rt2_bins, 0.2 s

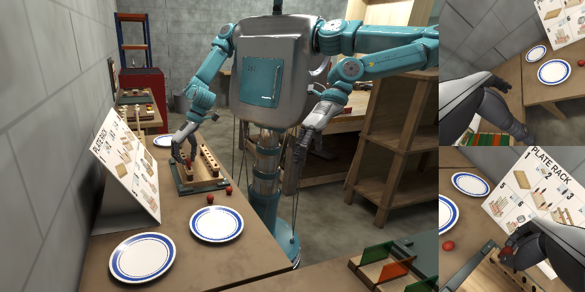R 492 -26 119, -9 14 -99, 92 -36 -14, 18, tips 16 31 125, 24 64 125, 7 64 126. L 401 369 243, 0 0 -100, -100 0 0, 96, tips 15 12 123, 21 -106 124, 4 -106 125. Base. Camera 1000 613 516, -67 -63 -39, -69 72 1

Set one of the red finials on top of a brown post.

0 127 128 126 128 128 128 248 128 128 128 128 128 128 128 128 128 128 128 128 128 128 128 0 128 128 128 128 128 128 128 128 128 128 128 128
